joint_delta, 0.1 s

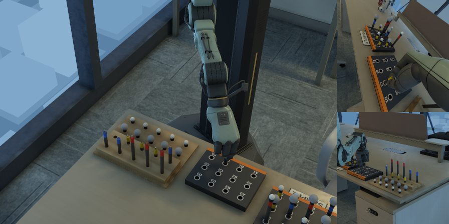R joints -54 -1 98 5 -59 -7, 348 425 75, 1 2 -100, 50 87 3, 0, tips 19 41 148, 22 67 150, 8 55 76, -14 52 68. Torso joints 736. Camera 1146 1079 1204, -47 -56 -68, -76 64 0

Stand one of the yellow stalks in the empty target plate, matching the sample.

R500501498500497500499t502510497i502492497m500499500r500500500
